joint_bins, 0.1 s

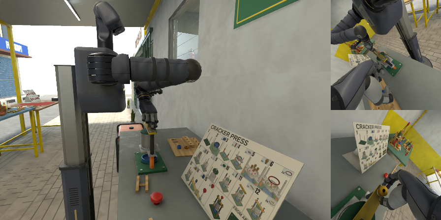R joints 92 -2 -105 129 -82 110 27, 257 -53 237, 0 0 -100, 26 -96 0, 29, tips 15 25 124, 24 68 126, 6 69 125, -10 40 66, -21 39 60. L joints 114 97 -107 124 128 -89 -77, 289 334 332, 0 0 -100, 30 95 0, 20, tips 16 -22 107, 17 -72 108, 6 -43 74, -10 -40 66, -21 -39 60. Torso joints 850. Base. Camera 162 -871 466, 20 97 -17, 98 -20 1

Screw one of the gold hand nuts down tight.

128 128 128 128 128 128 128 71 128 125 128 129 128 128 128 127 128 128 128 128 128 128 128 128 128 128 128 128 128 128 53 128 128 128 128 128 128 128 128 128 128 128 128 128 128 128 128 128 128 128
